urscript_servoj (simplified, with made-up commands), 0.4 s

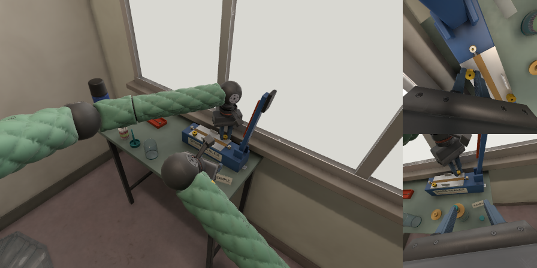R joints 27 21 -54 127 -12 -101 -120, 656 -17 879, 78 -10 -62, -13 -99 0, 62. L joints 64 17 -72 73 64 -92 83, 893 -8 796, 0 0 -100, -51 86 0, 20. Torso joints 680. Camera 198 -157 1408, 71 26 -65, 36 -93 1
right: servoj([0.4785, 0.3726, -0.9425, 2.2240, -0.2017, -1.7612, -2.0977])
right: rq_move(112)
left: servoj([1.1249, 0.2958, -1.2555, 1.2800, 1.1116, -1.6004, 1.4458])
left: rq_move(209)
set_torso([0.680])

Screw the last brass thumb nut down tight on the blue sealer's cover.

left: servoj([1.1809, 0.3098, -1.3519, 1.2812, 1.1854, -1.5508, 0.5505])
left: rq_move(255)
